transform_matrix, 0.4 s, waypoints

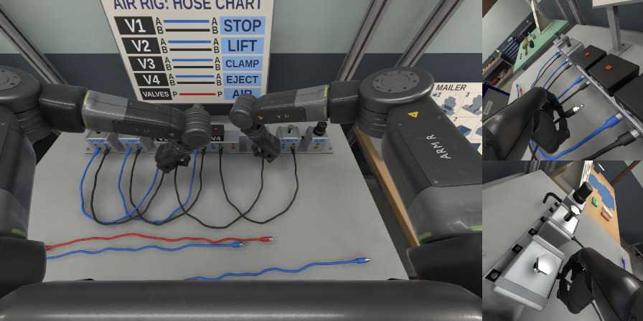R 461 -79 892, -4 18 -98, -6 -98 -17, 0, tips 15 38 106, 19 53 109, 7 45 63, -10 43 56, -22 41 51. L 403 209 921, 1 0 -100, -3 -100 0, 0, tips 18 -37 106, 19 -53 108, 6 -45 63, -10 -43 56, -22 -42 51. Base. Head 0 54. Camera 72 0 1425, 58 0 -82, 0 -100 0
right matrix: 0.997 -0.060 -0.038 0.461 -0.053 -0.983 0.176 -0.079 -0.048 -0.173 -0.984 0.892; gripper: 0.000; thumb: 0.015 0.038 0.106; index: 0.019 0.053 0.109; middle: 0.007 0.045 0.063; ring: -0.010 0.043 0.056; little: -0.022 0.041 0.051
left matrix: 0.999 -0.032 0.006 0.403 -0.032 -0.999 -0.004 0.209 0.006 0.004 -1.000 0.921; gripper: 0.000; thumb: 0.018 -0.037 0.106; index: 0.019 -0.053 0.108; middle: 0.006 -0.045 0.063; ring: -0.010 -0.043 0.056; little: -0.022 -0.042 0.051
base: 0.000 0.000 0.000
head: -0.001 0.944

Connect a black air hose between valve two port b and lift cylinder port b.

right matrix: 0.997 -0.060 -0.039 0.459 -0.053 -0.983 0.175 -0.079 -0.049 -0.173 -0.984 0.892; thumb: 0.021 0.061 0.090; index: 0.025 0.030 0.090
left matrix: 1.000 0.012 -0.027 0.394 0.008 -0.991 -0.135 0.201 -0.028 0.135 -0.990 0.947; thumb: 0.019 -0.048 0.100; index: 0.021 -0.042 0.101; ring: -0.011 -0.044 0.055; little: -0.021 -0.041 0.051
head: -0.003 0.943
